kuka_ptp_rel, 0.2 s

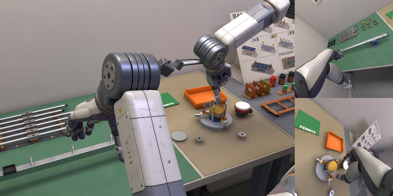R joints 115 9 -117 93 -84 103 -56, 508 -88 113, -24 -17 -96, 58 -81 0, 39, tips 15 10 125, 15 83 126, 6 44 74, -10 40 66, -21 39 59. L joints 22 78 18 116 80 -97 21, 438 445 242, 0 0 -100, -100 0 0, 96, tips 15 12 123, 21 -106 124, 4 -106 125, -13 -107 122, -28 -104 102. Torso joints 633. Base. Camera -8 771 665, 61 -62 -50, -72 -70 -1

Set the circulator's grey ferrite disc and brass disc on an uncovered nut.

R: PTP_REL {A1 -0.22, A2 0.07, A3 -0.13, A4 0.01, A5 -0.19, A6 -0.19, A7 0.02}
L: PTP_REL {A1 0.27, A2 0.32, A3 -0.53, A4 0.02, A5 0.14, A6 0.29, A7 0.20}
